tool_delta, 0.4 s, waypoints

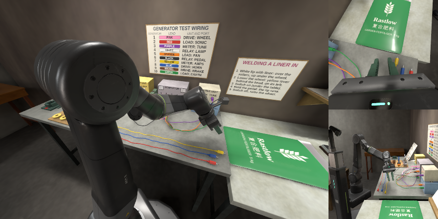R 265 387 392, 61 79 2, 3 0 -100, 26. Base. Head -42 34. Camera 500, 0 57 82, 100 0 0

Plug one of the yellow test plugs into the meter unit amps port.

R479538507480500524500 B500500500
